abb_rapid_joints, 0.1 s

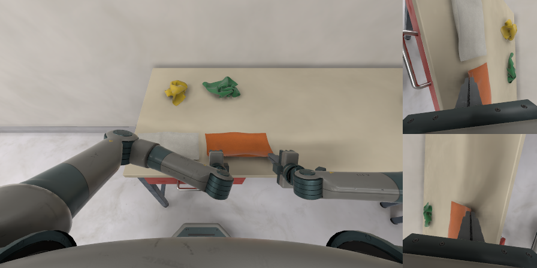R joints 45 65 -99 136 -9 -72 7, 467 -311 826, 71 -1 -71, -71 1 -71, 2. L joints 52 8 -105 118 4 -109 16, 469 -54 825, 71 0 -70, 70 0 71, 2. Torso joints 776. Base. Head 0 55. Camera 126 -2 1490, 57 0 -82, 0 -100 0
T_ROB_R: MoveAbsJ [44.8,64.9,-99.5,136.0,-9.4,-72.2,7.4], vmax, fine, tool0;
T_ROB_R: g_MoveTo 2.5;
T_ROB_L: MoveAbsJ [51.6,7.5,-105.1,117.7,4.1,-108.7,16.3], vmax, fine, tool0;
T_ROB_L: g_MoveTo 2.4;
Set_torso [775.6];
Set_base [0.0,0.0,0.0];
Set_head [0.0,55.0];

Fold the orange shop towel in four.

T_ROB_R: MoveAbsJ [44.5,64.8,-99.5,135.9,-10.2,-72.3,7.8], vmax, fine, tool0;
T_ROB_R: g_MoveTo 19.5;
T_ROB_L: MoveAbsJ [51.7,8.0,-105.2,118.1,3.9,-108.0,16.3], vmax, fine, tool0;
T_ROB_L: g_MoveTo 16.4;
Set_base [-0.1,0.1,0.0];
